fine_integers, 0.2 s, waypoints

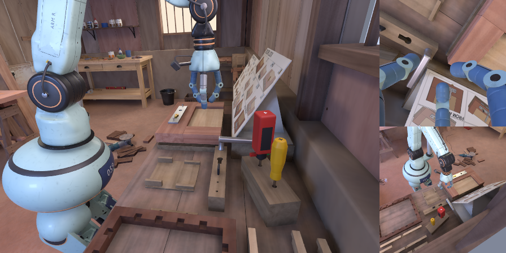R 423 -34 220, 0 2 -100, 24 97 2, 36, tips 0 -40 149, 17 10 147, -16 9 147. Base. Camera 333 -657 417, 5 91 -42, 100 -8 -6
42269,-3414,21985,3838,31154,250,3615,0,-4023,14922,1667,959,14672,-1631,928,14661,0,0,0

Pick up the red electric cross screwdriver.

44833,-7358,23685,3013,31179,1,3898,0,-4439,14924,1735,938,14680,-1634,882,14657,-4,-4,0
